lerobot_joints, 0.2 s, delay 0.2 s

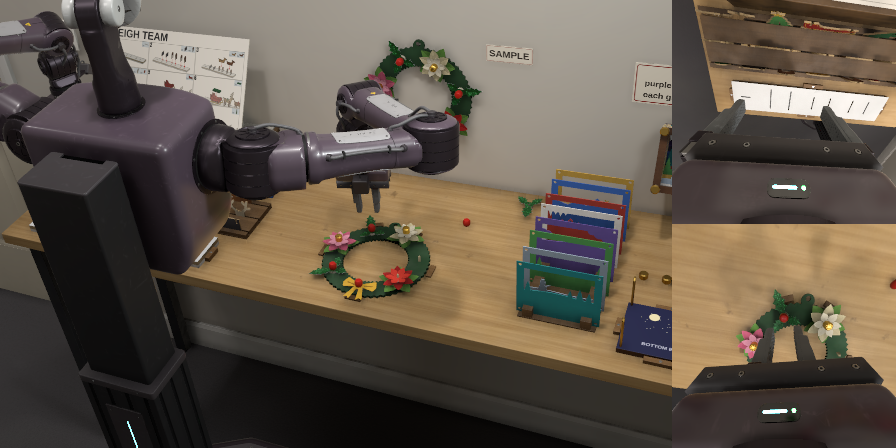R joints 80 58 -93 110 -74 -14 126, 458 -238 89, 13 3 -99, 24 -97 0, 27. L joints -5 115 -3 117 -71 18 120, 373 423 209, 0 0 -100, 0 -100 0, 110. Torso joints 770. Base. Camera -967 -913 1242, 70 38 -60, 39 -91 -11
{"right_j1.pos": 79.7, "right_j2.pos": 58.1, "right_j3.pos": -92.7, "right_j4.pos": 109.6, "right_j5.pos": -74.5, "right_j6.pos": -13.9, "right_j7.pos": 125.9, "right_grip.pos": 25, "left_j1.pos": -5.0, "left_j2.pos": 114.9, "left_j3.pos": -3.3, "left_j4.pos": 116.9, "left_j5.pos": -70.6, "left_j6.pos": 18.1, "left_j7.pos": 120.5, "left_grip.pos": 100, "t1.pos": 770.1, "forward.pos": 0.0, "left.pos": 0.0, "turn_left.pos": 0.0}

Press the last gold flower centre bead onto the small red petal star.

{"right_j1.pos": 79.5, "right_j2.pos": 58.7, "right_j3.pos": -92.8, "right_j4.pos": 109.5, "right_j5.pos": -74.0, "right_j6.pos": -13.8, "right_j7.pos": 125.2, "right_grip.pos": 25, "left_j1.pos": -5.3, "left_j2.pos": 115.1, "left_j3.pos": -2.6, "left_j4.pos": 117.5, "left_j5.pos": -70.8, "left_j6.pos": 18.1, "left_j7.pos": 121.3, "left_grip.pos": 100, "t1.pos": 770.2, "forward.pos": 0.0, "left.pos": -16.8, "turn_left.pos": 0.0}
